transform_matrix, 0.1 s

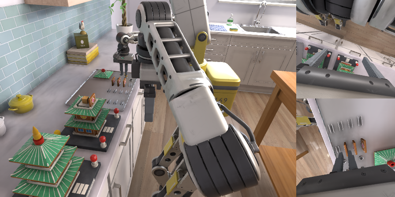R 351 -371 1008, 0 0 -100, 99 -13 0, 15. L 200 259 1233, 0 0 -100, 0 100 0, 110. Base. Camera 206 669 1516, -1 -84 -55, -100 -2 4
right matrix: 0.126 0.992 0.003 0.351 0.992 -0.126 0.003 -0.371 0.003 0.002 -1.000 1.008; gripper: 0.015
left matrix: -1.000 -0.002 0.003 0.200 -0.002 1.000 -0.002 0.259 -0.003 -0.002 -1.000 1.233; gripper: 0.110
base: 0.000 0.000 0.000

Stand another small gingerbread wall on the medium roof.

right matrix: 0.126 0.992 0.002 0.351 0.992 -0.126 -0.002 -0.377 -0.001 0.002 -1.000 0.991
